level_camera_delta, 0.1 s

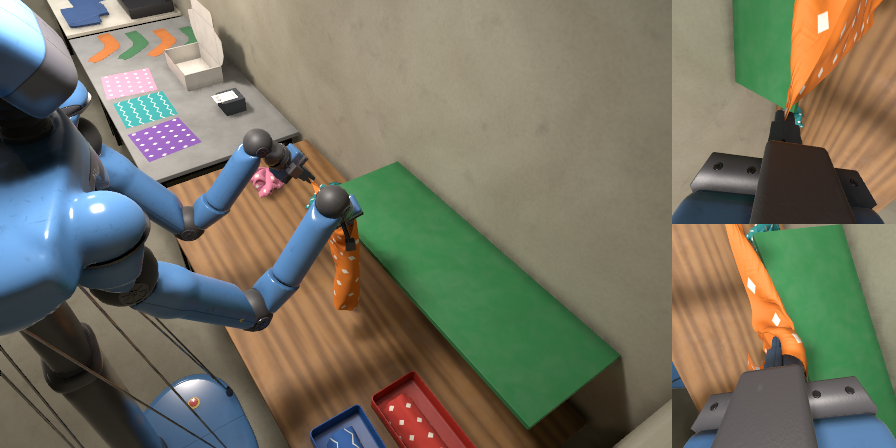R 47 889 881, 18 81 55, 86 -40 31, 6. L -61 890 1055, 55 77 34, -65 64 -40, 2. Base. Camera 1348, 1 72 70, 100 -2 0

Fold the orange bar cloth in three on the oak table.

R500500500500500500494 L500500500500500500498 B500500500
